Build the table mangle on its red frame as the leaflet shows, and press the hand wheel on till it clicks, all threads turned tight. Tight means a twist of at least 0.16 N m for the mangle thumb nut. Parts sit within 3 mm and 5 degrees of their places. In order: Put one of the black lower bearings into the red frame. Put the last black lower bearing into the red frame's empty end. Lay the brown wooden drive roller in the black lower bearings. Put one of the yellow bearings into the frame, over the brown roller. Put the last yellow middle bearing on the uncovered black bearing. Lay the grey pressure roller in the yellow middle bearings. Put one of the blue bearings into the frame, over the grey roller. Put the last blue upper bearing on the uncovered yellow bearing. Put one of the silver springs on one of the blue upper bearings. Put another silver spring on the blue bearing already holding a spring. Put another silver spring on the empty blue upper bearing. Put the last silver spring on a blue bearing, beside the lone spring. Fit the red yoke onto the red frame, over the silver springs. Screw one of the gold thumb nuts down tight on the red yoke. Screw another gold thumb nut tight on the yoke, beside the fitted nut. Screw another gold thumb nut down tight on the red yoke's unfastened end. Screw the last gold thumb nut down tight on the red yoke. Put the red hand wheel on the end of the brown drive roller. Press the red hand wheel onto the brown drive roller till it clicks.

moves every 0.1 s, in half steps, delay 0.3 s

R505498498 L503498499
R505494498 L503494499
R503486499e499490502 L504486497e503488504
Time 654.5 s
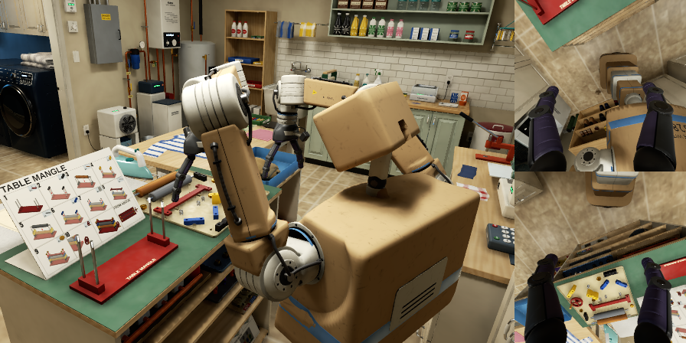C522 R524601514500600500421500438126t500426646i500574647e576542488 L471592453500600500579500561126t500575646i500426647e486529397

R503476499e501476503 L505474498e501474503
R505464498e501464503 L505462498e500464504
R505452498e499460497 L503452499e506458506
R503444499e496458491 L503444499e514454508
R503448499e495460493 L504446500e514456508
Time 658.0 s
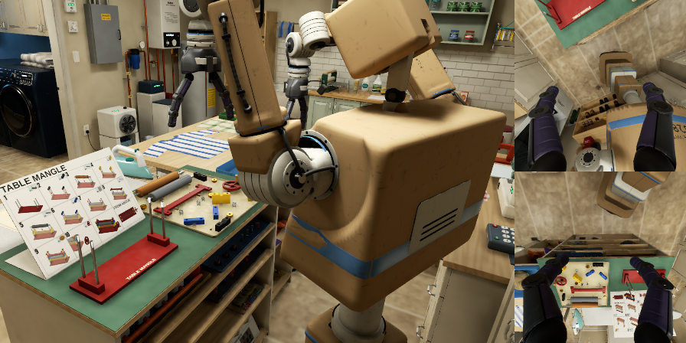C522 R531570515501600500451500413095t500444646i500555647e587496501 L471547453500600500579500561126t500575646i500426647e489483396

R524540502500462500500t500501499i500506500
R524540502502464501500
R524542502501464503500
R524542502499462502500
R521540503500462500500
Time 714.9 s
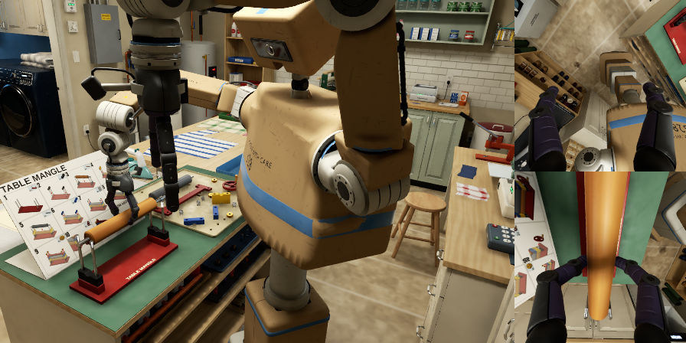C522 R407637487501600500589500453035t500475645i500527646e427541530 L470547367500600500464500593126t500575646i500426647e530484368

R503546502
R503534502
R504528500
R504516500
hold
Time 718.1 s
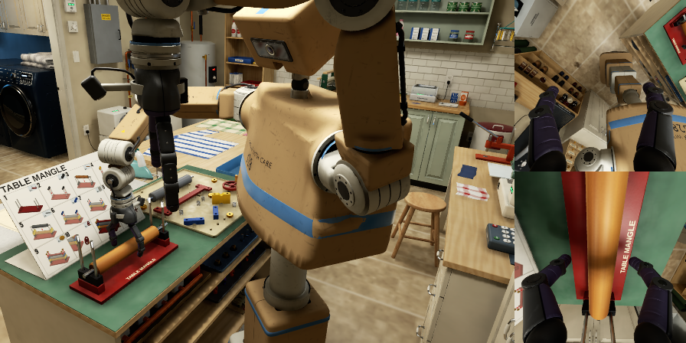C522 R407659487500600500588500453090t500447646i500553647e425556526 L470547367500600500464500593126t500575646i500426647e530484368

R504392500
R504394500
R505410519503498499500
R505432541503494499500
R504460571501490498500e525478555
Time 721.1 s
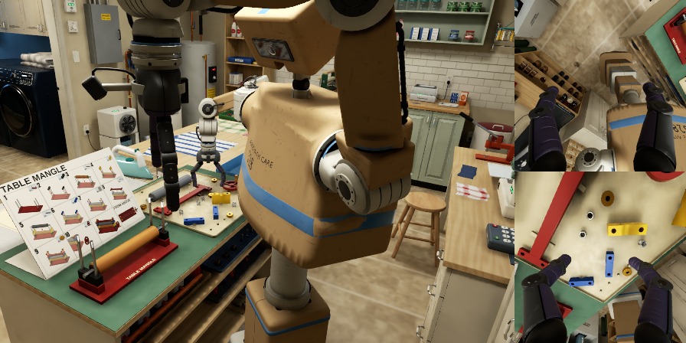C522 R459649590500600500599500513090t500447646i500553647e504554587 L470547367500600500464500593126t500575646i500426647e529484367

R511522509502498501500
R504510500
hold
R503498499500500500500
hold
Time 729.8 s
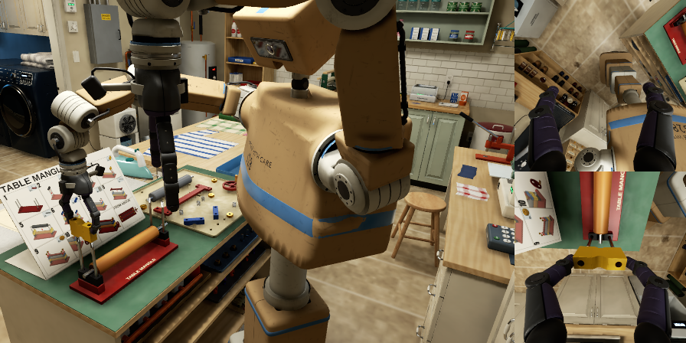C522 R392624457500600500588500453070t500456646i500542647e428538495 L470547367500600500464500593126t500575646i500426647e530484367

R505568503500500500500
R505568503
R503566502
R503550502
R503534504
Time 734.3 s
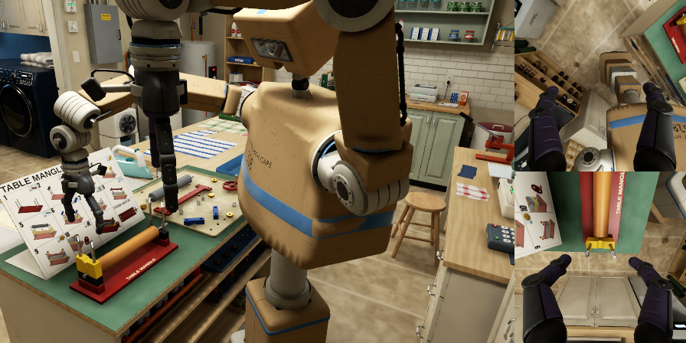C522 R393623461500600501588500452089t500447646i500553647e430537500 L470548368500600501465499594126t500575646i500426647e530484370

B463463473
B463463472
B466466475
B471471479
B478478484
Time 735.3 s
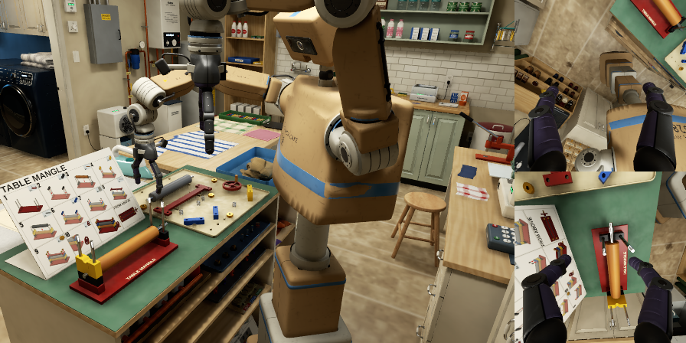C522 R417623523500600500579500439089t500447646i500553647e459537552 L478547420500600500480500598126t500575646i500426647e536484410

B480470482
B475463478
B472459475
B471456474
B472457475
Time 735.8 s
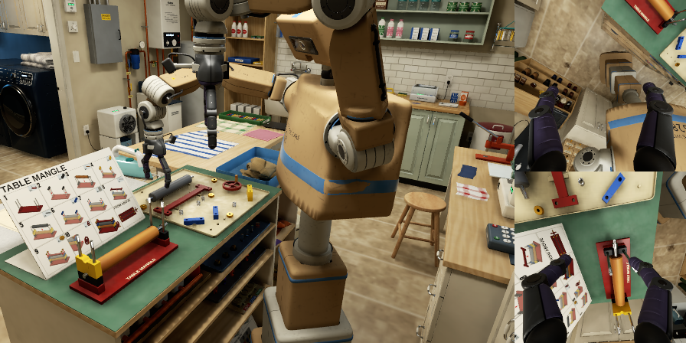C522 R423623541500600500576500435089t500447646i500553647e469537575 L480547436500600500485500599126t500575646i500426647e539484426

B473461476
B476466479
B481472483
B488481489
B494490494
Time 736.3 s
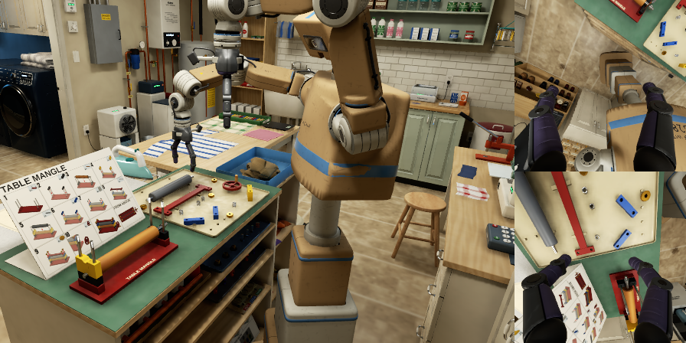C522 R437623575500600500570500429089t500447646i500553647e484537599 L485547465500600500493500600126t500575646i500426647e542484447

hold
hold
hold
hold
hold
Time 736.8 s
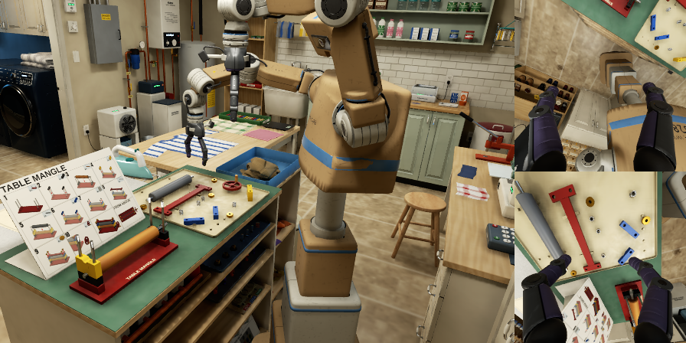C522 R445623588500600500568500426089t500447646i500553647e492538611 L487548476500600500497500600126t500575646i500426647e544484457

hold
hold
hold
R530510512500508500500
R558524528500518500500
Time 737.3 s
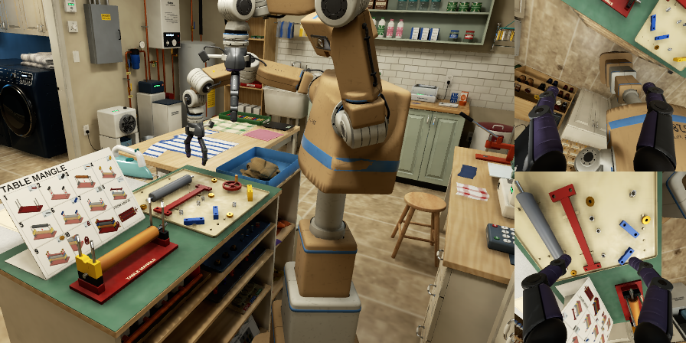C522 R445623588500600500568500426089t500447646i500553647e492537612 L488547476500600500497500600126t500575646i500426647e544484457

R576532540500526500500
R583536544500528500500
R588538544500530500500e524510580
R590540543498530499500e527506570
R589538542498530499500e529516567
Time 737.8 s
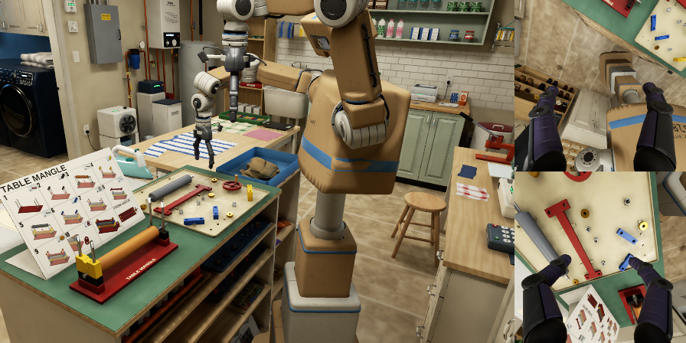C522 R456629594500600501557501417089t500447646i500553647e495540630 L488547476500600500497500600126t500575646i500426647e544484457

R589538542499530497500
R587538541499528497500
R585540540500528500500
R583540539500528500500
R580540537501526498500
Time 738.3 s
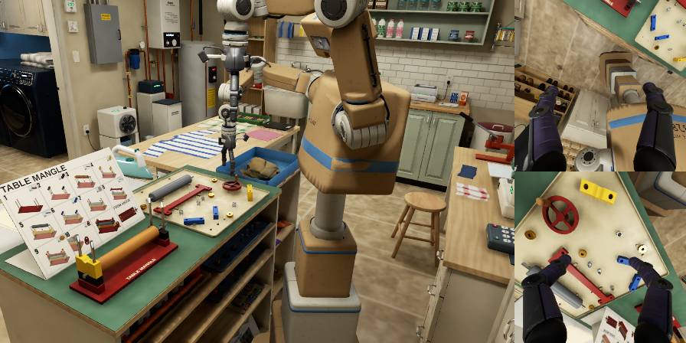C522 R480640606500600500531500405089t500447646i500553647e503545648 L488547476500600500497500600126t500575646i500426647e544484458

R554540526501518498500
R528538511500510500500
R512524502
R505510498
R503502499
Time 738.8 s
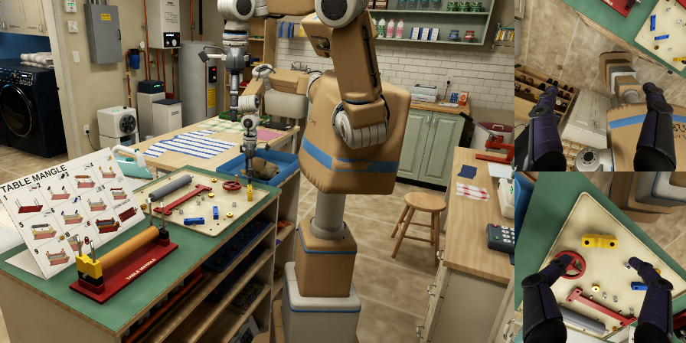C522 R497650614500600500511500401089t500447646i500553647e510553657 L488547477500600500497500600126t500575646i500426647e544484458

R503498499
hold
hold
hold
hold
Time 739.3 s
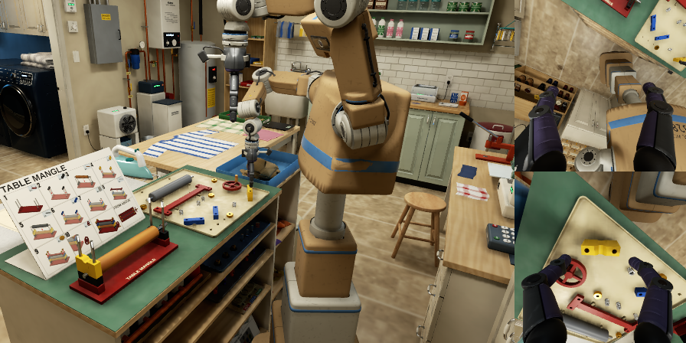C522 R499654615500600500509500400089t500447646i500553647e511555658 L488547476500600500497500600126t500575646i500426647e544484458

R502496497
hold
R501496498
R501496498
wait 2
R503516499
R503534499
R503540499498500499500
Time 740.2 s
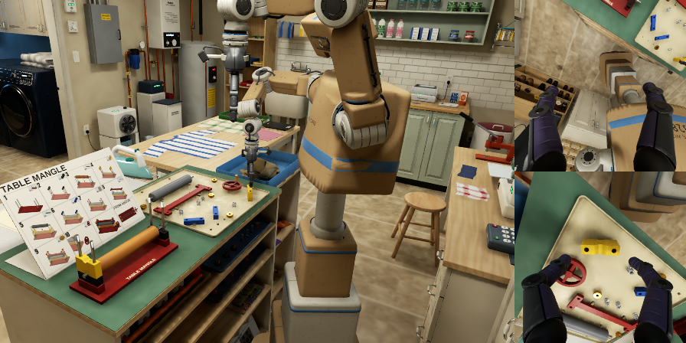C522 R498654615500600500509500400089t500447646i500553647e511555658 L488547476500600500497500600126t500575646i500426647e544484458

R501538498
R501532498500500500500
R503526499
R504516497
hold
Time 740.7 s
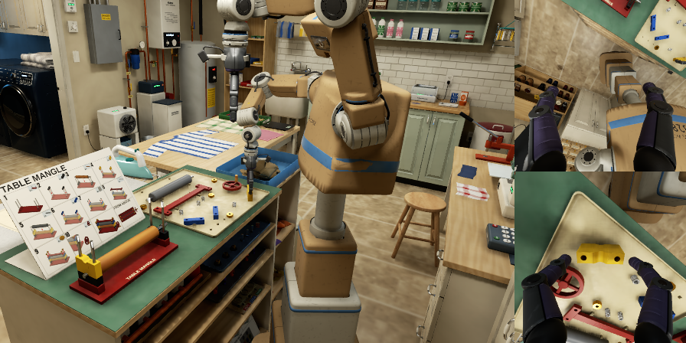C522 R498664615501600500509500400089t500447646i500553647e510560657 L488547477500600500497500600126t500575646i500426647e544484458

hold
R503496499
Rt500508500i500495500
Rt500515500i500489500
R501494498t500513500i500489500
Rt500506500i500488500
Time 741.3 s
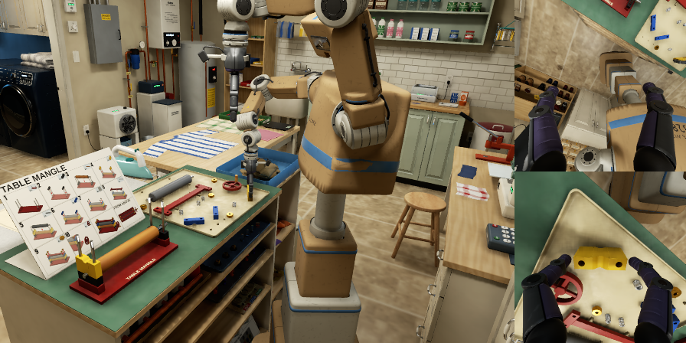C522 R498667615500600500509500400089t500447646i500553647e510563656 L488547476500600500497500600126t500575646i500426647e544484458

R503498499t500495500i500494500
R503498499t500503500i500485499
Rt500512499i500478497
Rt500516498i500479496
R503492499t500521497i500476495
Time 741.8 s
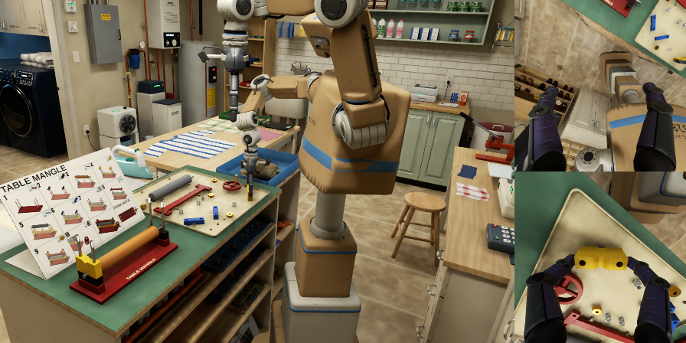C522 R498667615500600500509500400073t500455646i500545647e510563656 L488548476500600500497500600126t500575646i500426647e544484458

R503466499t500521497i500475495
R501434498
R495412497502496501500t500519497
R488406498502492501500
R468406500500484500500e502440501
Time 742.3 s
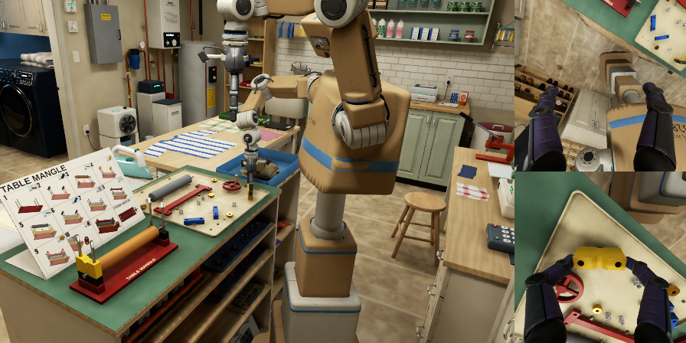C522 R498664615500600500509500400070t500456646i500542647e510561657 L488548477500600500497500600126t500575646i500426647e544484458

R449414501501476498500e495442493
R435422503501470498500e489450483
R429426500501468498500e483448472
R427422500500466500500e483440465
R428424501502466501500e484444466
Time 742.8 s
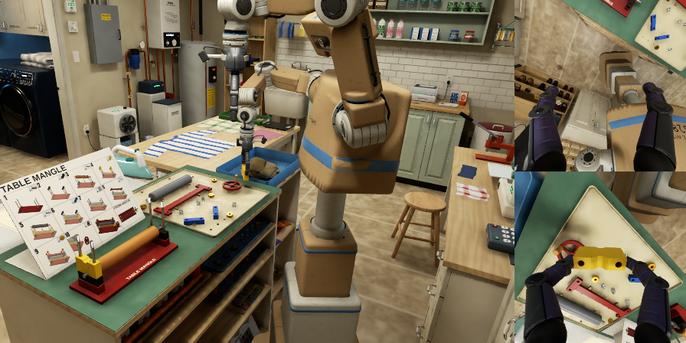C522 R491640616499600500521500402070t500456646i500542646e512547658 L488547476500600500497500600126t500575646i500426647e544484458

R442436502502472501500
R457450499502478501500
R478472499e493478480
R494488499500496500500
hold
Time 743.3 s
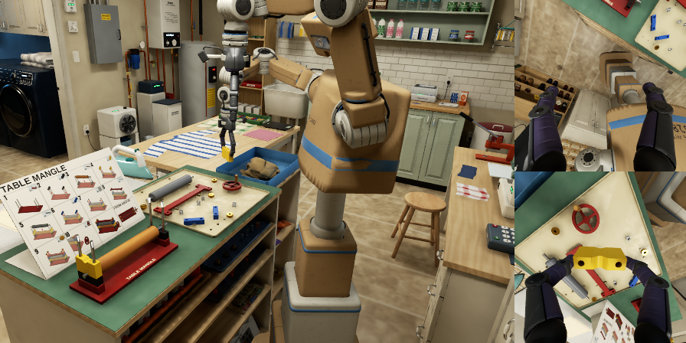C522 R472622617500600500549500413070t500456646i500543646e508533651 L488548476500600500497500600126t500575646i500426647e544484457

hold
hold
R503498499
B501503505
B504511518
B508521535
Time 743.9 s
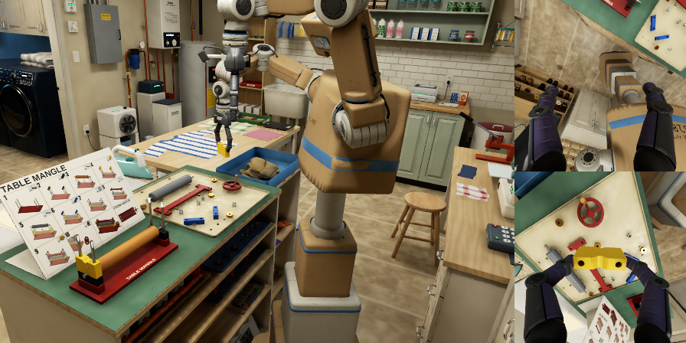C522 R469619617500600500553500415070t500456646i500543646e508530649 L488547476500600500497500600126t500575646i500426647e544484457

R500494488502500501500 B511530549
B512536558
B513537560
R508496502 B512532553
B509525541
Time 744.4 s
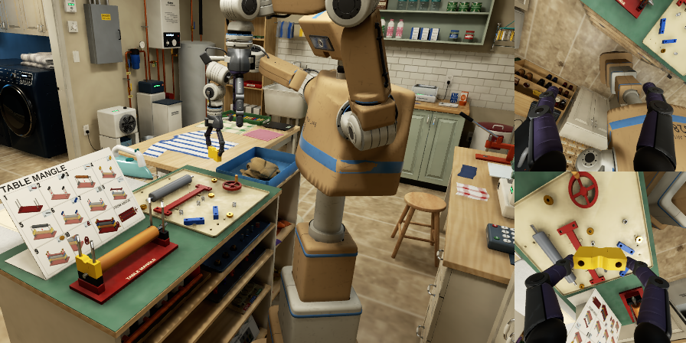C522 R457619594500600500563500422070t500456646i500543646e488530626 L492548457500600500485500599126t500575646i500426647e552484441

B505514524
B504506512
B510505517
B519508532
B527512545
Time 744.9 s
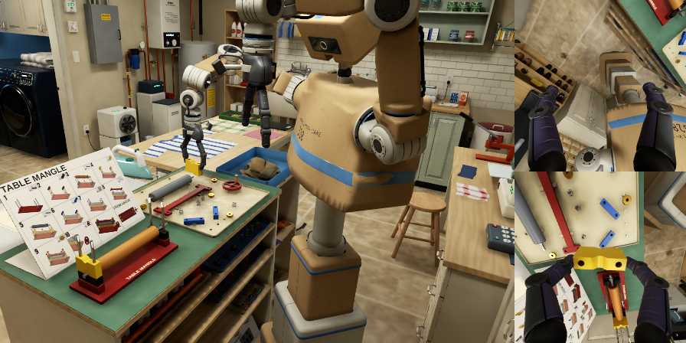C522 R447618563500600500573500432070t500456646i500543646e476531606 L501548432500600501471499596126t500575646i500426647e561484429

B531515552
B533516555
B531514551
B525511542
B517508529
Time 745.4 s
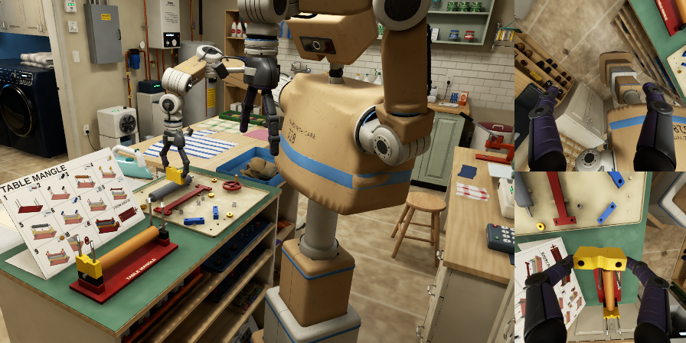C522 R429619534500600500583500444070t500456646i500543646e449530576 L503548413500600500457500590126t500575646i500426647e563484418

hold
hold
hold
hold
hold
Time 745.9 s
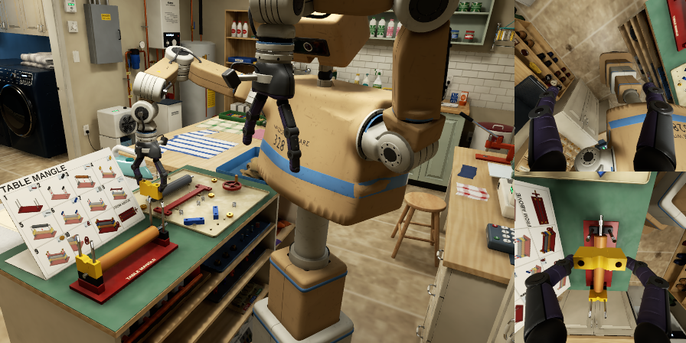C522 R421619513500600500588500453070t500456646i500543646e438530562 L507548401500600500448500585126t500575646i500426647e567484413

hold
hold
hold
hold
hold
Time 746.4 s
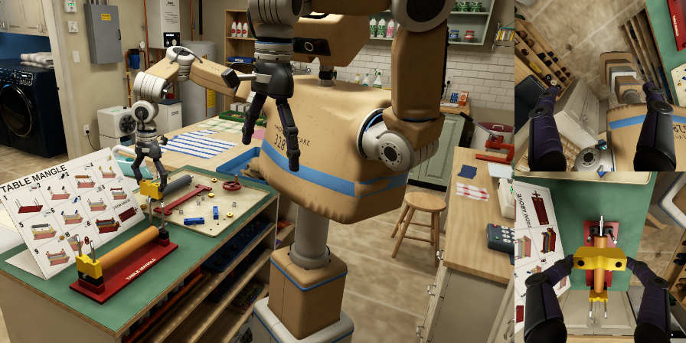C522 R421619513500600500588500453070t500456646i500543646e438531561 L507548401500600500447500585126t500575646i500426647e566484413

hold
hold
hold
hold
hold
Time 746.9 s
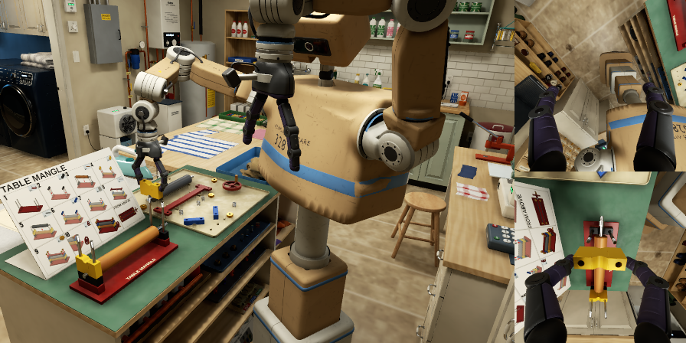C522 R421619514500600500588500453070t500456646i500543646e438531561 L507547402500600500448500585126t500575646i500426647e566484413

R511506509
R518514517
R516516516500498500500
R509516509
R503518502
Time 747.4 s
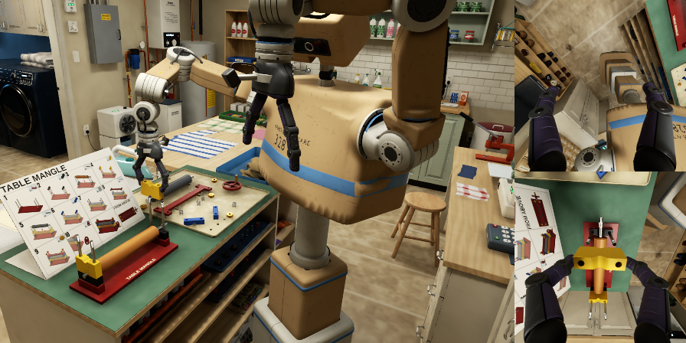C522 R422620515500600500588500453070t500456646i500543646e438531562 L507548401500600500448500585126t500575646i500426647e566484413

R503524499
R504542497
R503556499
R504564500
R503564502
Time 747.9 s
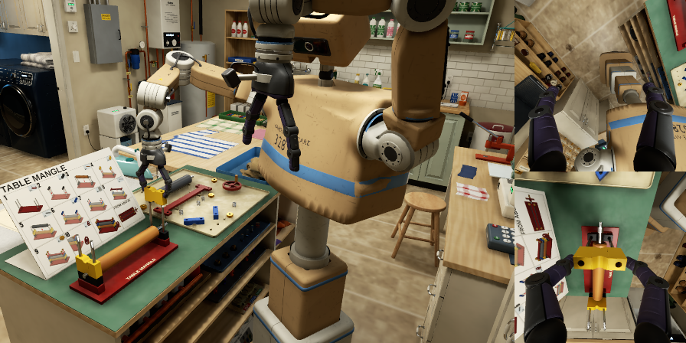C522 R423627516500600500589500454070t500456646i500543646e438534564 L507547402500600500448500585126t500575646i500426647e566484413

R502564501
R503562499
R504548500e496526486
R504528500e499514486
R503512499
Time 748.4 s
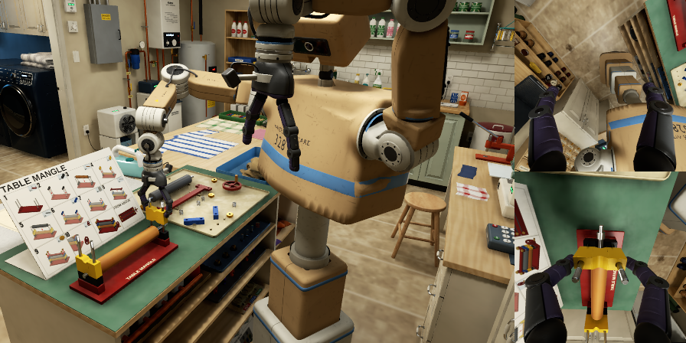C522 R423645517500600500589500454070t500456646i500543646e435545561 L507547402500600500448500585126t500575646i500426647e566484413

hold
hold
hold
Rt500509500i500486499
Rt500499500i500500501
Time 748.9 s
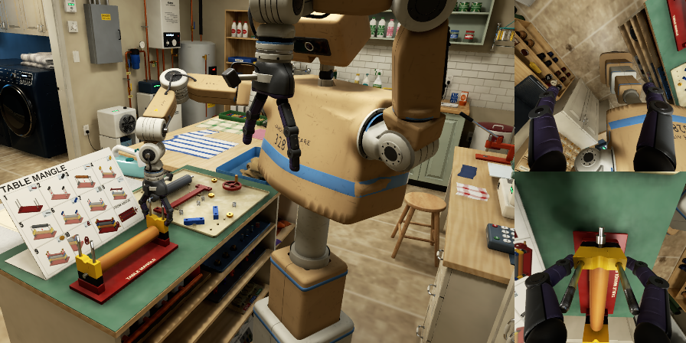C522 R423651516500600500589500454070t500456646i500543646e435549559 L507547402500600500448500585126t500575646i500426647e566484413

Rt500498500i500502500
Rt500496500i500504500
Rt500491500i500509499
Rt500491500i500510500
Rt500492500
Ri500502500
hold
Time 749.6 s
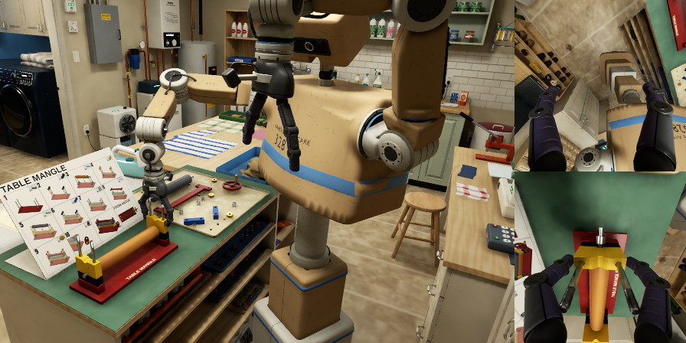C522 R423651516500600500589500454081t500450646i500548647e435549559 L507548402500600500448500585126t500575646i500426647e566484413

Rt500500499
Rt500501500i500499500
R504496500t500503500i500498500
R504476500t500508501i500491500
R503446499t500508501
R503418499t500501500i500502500
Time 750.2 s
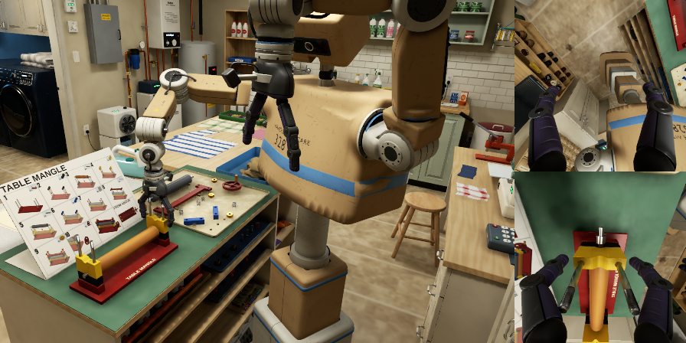C522 R423651516500600500589500454094t500443646i500553647e435549559 L507547402500600500448500585126t500575646i500426647e566484413

R502400501t500497500
R502402508
R500426525
R501454528
R502480517
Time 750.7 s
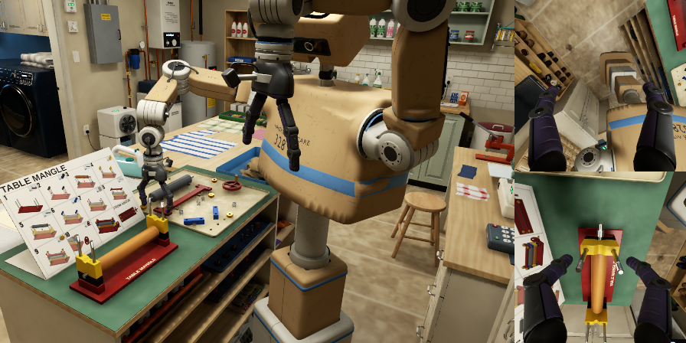C522 R423635516499600499589500454086t500448646i500550647e436540563 L507547402500600500448500585126t500575646i500426647e566484413

hold
hold
hold
R498516540t500513500i500489500e505506523
R494534581
